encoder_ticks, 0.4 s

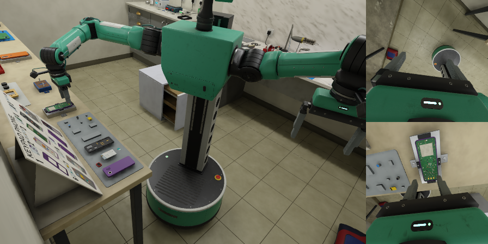R joints 110 94 -115 115 -90 86 -138, 409 -528 927, -3 5 -100, -36 -93 -3, 52. L joints 148 68 -130 95 110 -103 22, 512 496 1191, 0 0 -100, 0 -100 0, 110. Torso joints 617. Base. Camera 1050 346 1521, -75 -30 -58, -43 90 9
3298,3121,739,3353,1020,3031,477,52,3728,2818,567,3126,3305,876,2300,110,617,0,0,2048

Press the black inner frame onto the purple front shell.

3279,3007,729,3393,1029,2986,624,52,3728,2819,567,3127,3305,877,2300,110,617,0,0,2048
